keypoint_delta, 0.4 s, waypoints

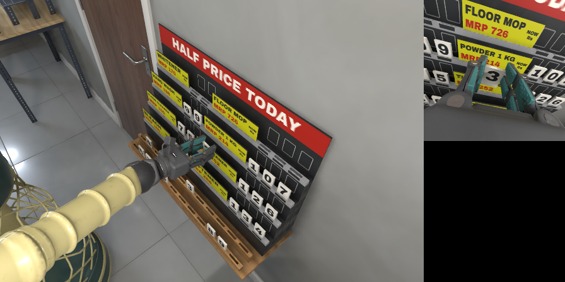R -27 680 579, 74 23 63, 64 4 -77, 39. Base. Camera 989, 0 74 67, 100 1 0

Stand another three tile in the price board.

R618425441508485495497487509
